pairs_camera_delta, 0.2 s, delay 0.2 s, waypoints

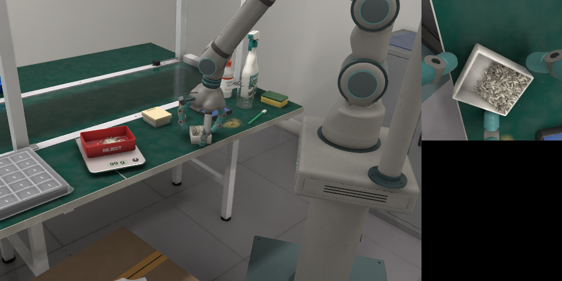R -34 -28 1472, -19 82 54, -13 -57 81, 92, tips 0 -56 178, 48 28 178, -49 28 179. Camera 1463, 6 -87 -48

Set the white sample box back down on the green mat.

position x=+2 y=-33 z=-19 grip=+15 thumb thumb_x=+0 thumb_y=-8 thumb_z=+0 index index_x=+7 index_y=+3 index_z=+0 middle middle_x=-6 middle_y=+4 middle_z=+0
